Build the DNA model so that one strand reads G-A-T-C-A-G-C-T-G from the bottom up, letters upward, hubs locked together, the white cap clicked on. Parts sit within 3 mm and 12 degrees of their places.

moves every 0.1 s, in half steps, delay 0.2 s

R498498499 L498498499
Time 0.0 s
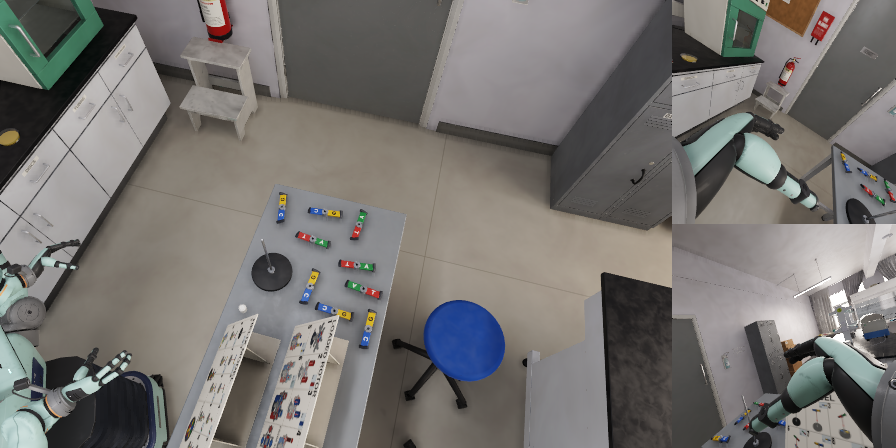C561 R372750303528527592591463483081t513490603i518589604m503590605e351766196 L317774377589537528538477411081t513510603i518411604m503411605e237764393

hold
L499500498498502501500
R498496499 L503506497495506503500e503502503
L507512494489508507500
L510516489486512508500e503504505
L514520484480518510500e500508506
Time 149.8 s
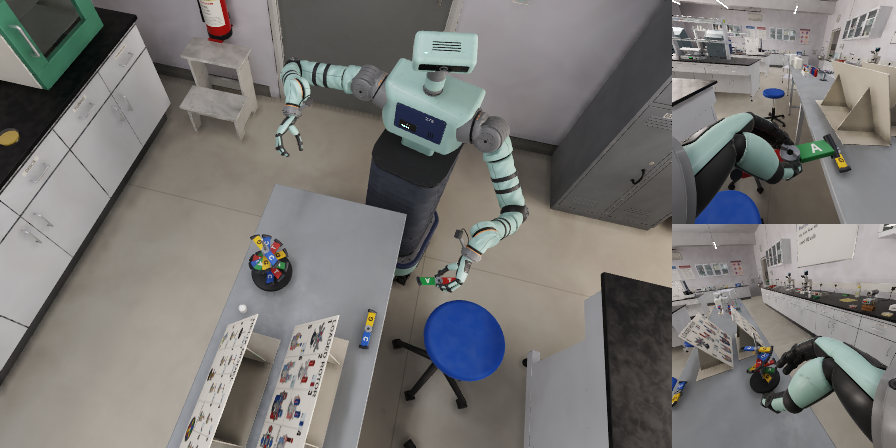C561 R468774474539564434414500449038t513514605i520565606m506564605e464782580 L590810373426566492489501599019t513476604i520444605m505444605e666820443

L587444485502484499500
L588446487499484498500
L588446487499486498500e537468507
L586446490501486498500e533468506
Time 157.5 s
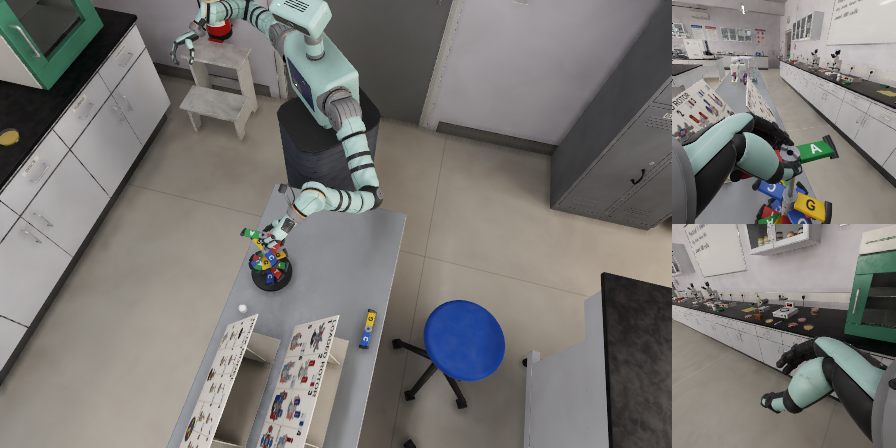C561 R358774581500564423400500500038t513514605i520565606m506564605e407782675 L448784399427567512517502598019t513476605i520445605m505444605e534803447

L502506501
L502508501e495512505
L502506501e495512505
L502504501
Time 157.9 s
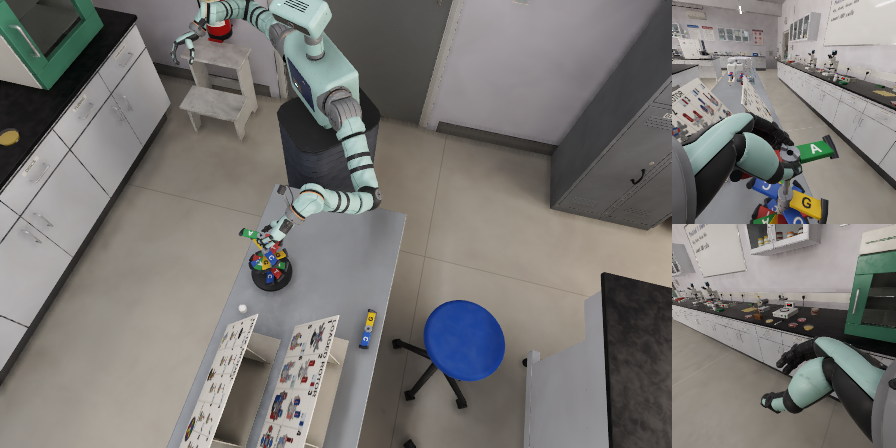C561 R358774581500564423400500500038t513514605i520565606m506564605e408782676 L447786400427567512519502598019t513476605i520445605m505444605e533804448

hold
hold
L501498502
hold
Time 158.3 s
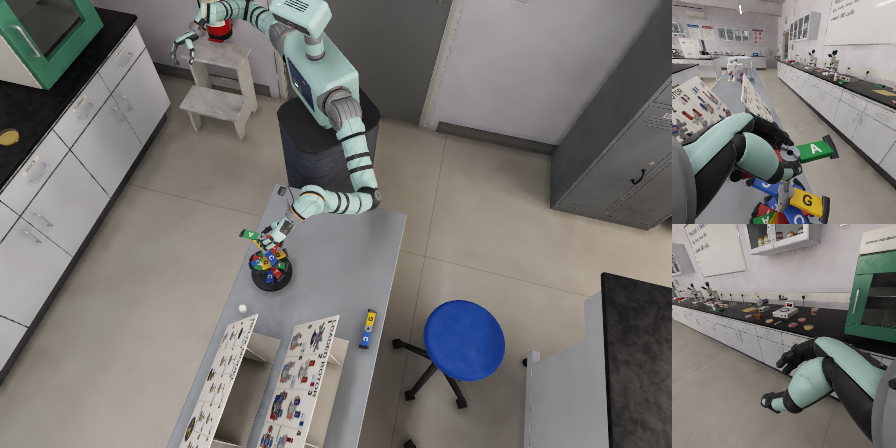C561 R358774581500564423400500500038t513514605i520565606m506564605e408782676 L447788400427567512519502598019t513476605i520445605m505444605e533806449

L502498501
L502506501
L503516503
L503530503
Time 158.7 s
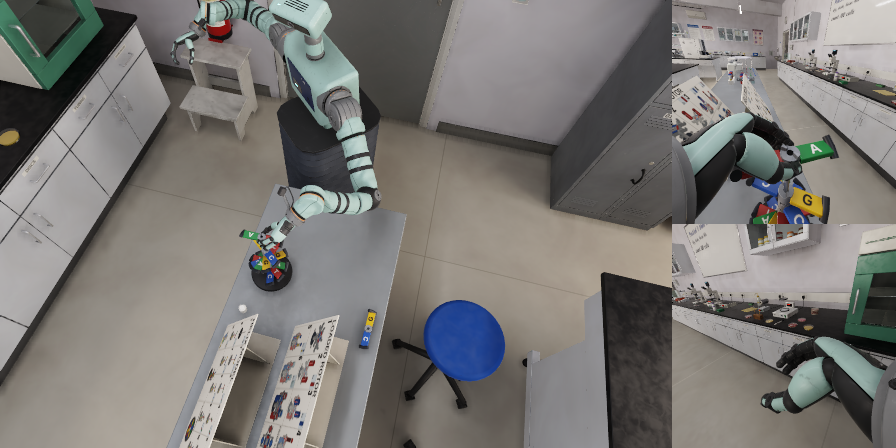C561 R358774581500564423400500500038t513514605i520565606m506564605e408782676 L447788400427567512519502598019t513476605i520445605m505444605e533806449

L502538501
L502542501
L503542503
L502534501
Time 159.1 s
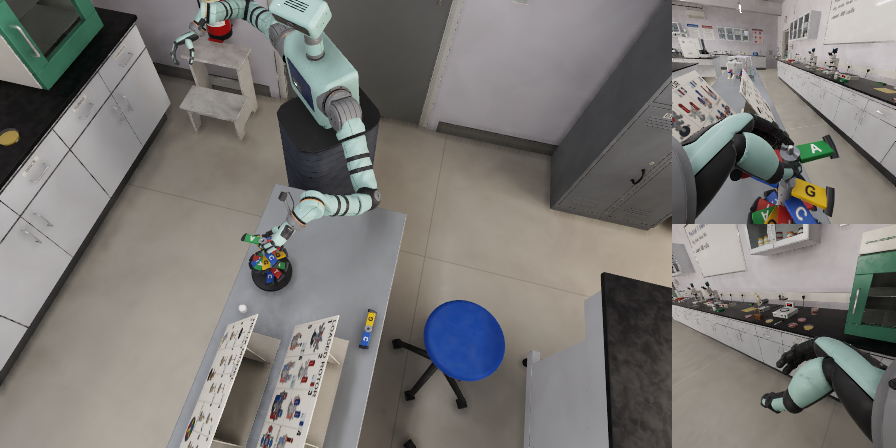C561 R358774581500564423400500500038t513514605i520565606m506564605e408782676 L447796399427567513519502598019t513476605i520444605m505444605e533810452

L501524502
L502514501500506500500
L502504501500510500500
L502500501500502500500
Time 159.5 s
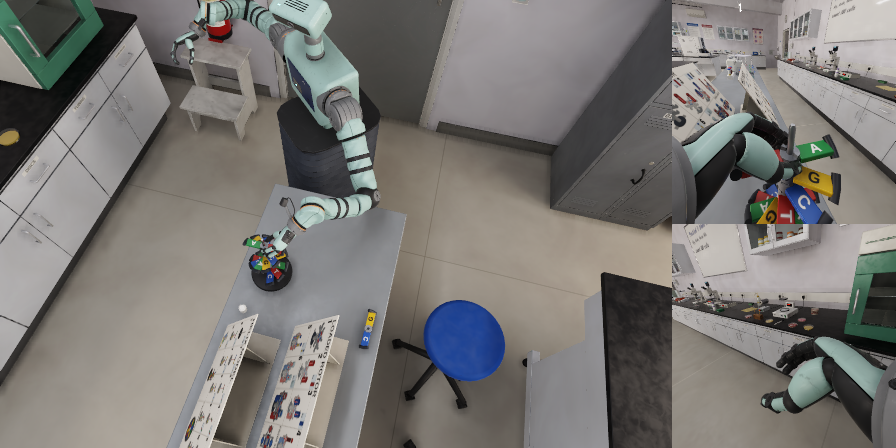C561 R358774581500564423400500500038t513514605i520565606m506564605e408782676 L447804400427567514521502598019t513476605i520444605m505444605e534815455

L503500503500492500500
hold
hold
hold
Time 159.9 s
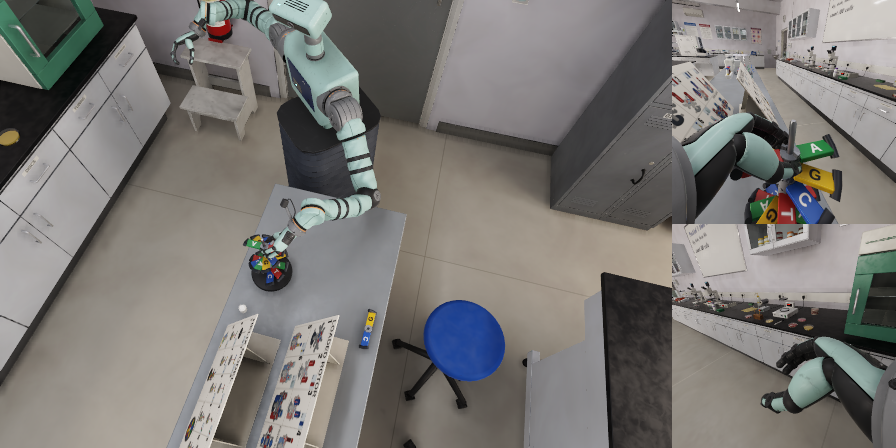C561 R358774581500564423400500500038t513514605i520565606m506564605e408782676 L447804400427567513519502598019t513476605i520444605m505444605e534816456

Lt500495499i500502500m500504499
L502496501t500501500i500501500m500501500
Li500499500m500499500
Lt500502500i500498500m500498500
Lt500502500i500497500m500498500
Lt500503500i500497500m500497500
Lt500508500i500493500m500493500
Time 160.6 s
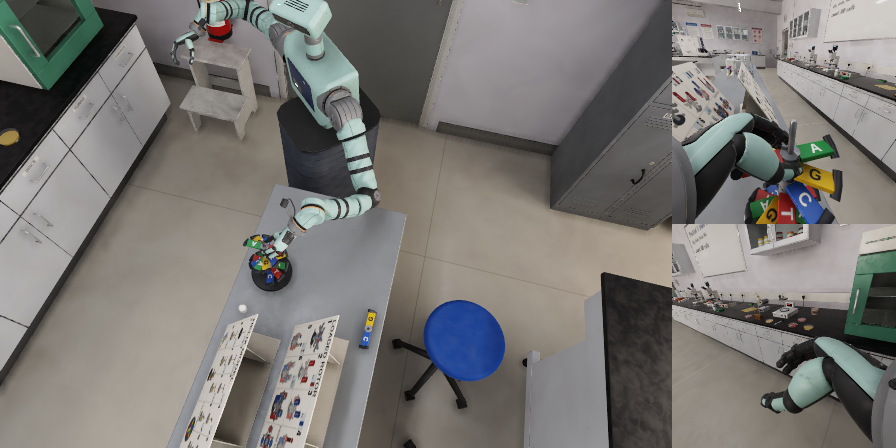C561 R358774581500564423400500500038t513514605i520565606m506564605e408782676 L447804400427567513519502598023t513478605i521442605m505442606e534816456

L504494501i500495500m500495500e496504501
L512486499
L522476498m501499500
L532468498
